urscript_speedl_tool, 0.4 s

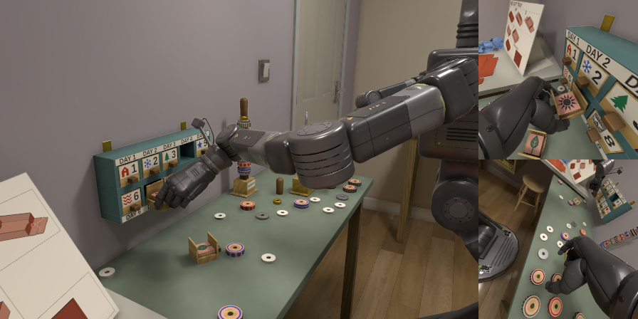R 410 367 1219, 1 100 0, -73 1 -69, 45, tips 15 6 124, 15 88 125, 6 44 74, -10 40 66, -21 39 59. L -181 351 806, -51 79 33, 55 0 84, 35, tips 15 -12 124, 14 -79 125, 7 -45 62, -10 -42 56, -22 -41 51. Base. Camera 499, 0 29 96, 100 1 0

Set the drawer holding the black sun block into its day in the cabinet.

speedl(in_tool([0.000, 0.000, 0.000, 0.00, 0.00, 0.00]), a=5) # right
rq_move(136) # right
set_thumb([0.000, 0.000, 0.000]) # right
set_index([0.000, 0.000, 0.000]) # right
set_middle([0.000, 0.000, 0.000]) # right
set_ring([0.000, 0.000, 0.000]) # right
set_little([0.000, 0.000, 0.000]) # right
speedl(in_tool([0.018, 0.000, 0.015, 0.00, -0.08, 0.00]), a=5) # left
rq_move(202) # left
set_thumb([0.000, 0.000, 0.000]) # left
set_index([0.000, 0.000, 0.000]) # left
set_middle([0.000, 0.000, 0.000]) # left
set_ring([0.000, 0.000, 0.000]) # left
set_little([0.000, 0.000, 0.000]) # left
set_base([0.000, 0.000, 0.000])
